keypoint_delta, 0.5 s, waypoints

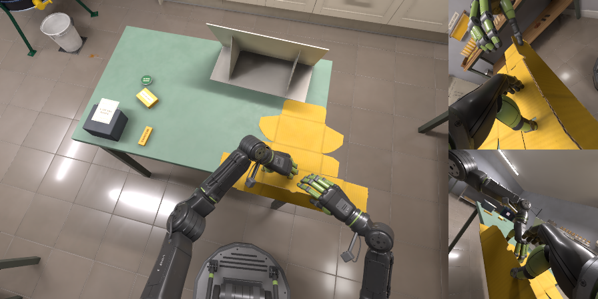R 238 807 133, -48 74 46, -53 -67 52, 74, tips 15 3 125, 21 92 125, 4 91 125, -12 92 122, -28 93 108. L 159 892 225, 3 100 7, -96 1 27, 82, tips 16 3 124, 21 -94 125, 4 -95 125, -13 -95 122, -28 -95 107. Base. Camera 909, -4 94 34, 100 4 0

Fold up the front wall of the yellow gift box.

R507510524498496504502502499t496504500m500499500r500500500l500500500 L496519500514501494485500501t499491501i502499501m500500500r500500500l500500500 B500500500
